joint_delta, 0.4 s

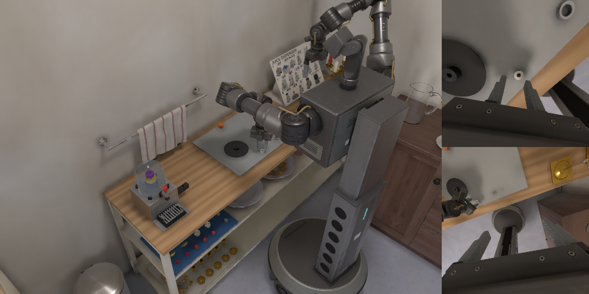R joints 149 29 -121 132 -56 38 -169, 372 -200 1175, 0 0 -100, 0 -100 0, 110. L joints 87 6 -122 101 -59 -8 -53, 433 74 793, -1 0 -100, -84 -54 1, 37. Torso joints 754. Base. Camera -621 1094 2094, 61 -44 -66, -61 -79 -4

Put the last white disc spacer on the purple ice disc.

L494484499490501493490500 B500500500
